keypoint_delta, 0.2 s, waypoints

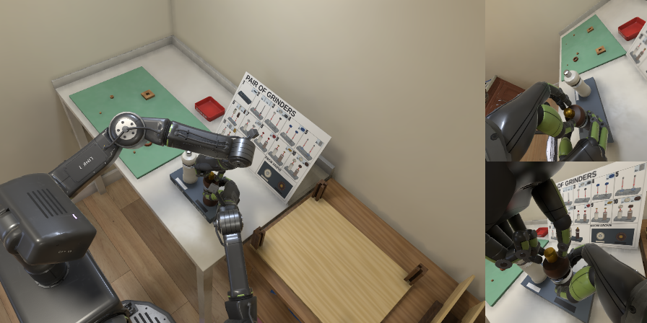R -26 1004 694, -61 61 51, 65 0 76, 41, tips 15 17 124, 24 73 125, 6 73 124, -10 43 56, -22 42 51. L -30 930 696, 0 100 2, 86 1 -51, 28, tips 15 -26 124, 24 -68 125, 6 -68 125, -10 -40 66, -21 -39 60. Base. Camera 1113, 6 78 63, 100 -7 0

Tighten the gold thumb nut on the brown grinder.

R500500500510500511491500488t502532491i498486497m501483494r500499500l501499501 L500500500504501497497501502t500500500i500500500m500500500r500500499l500500500 B500500500
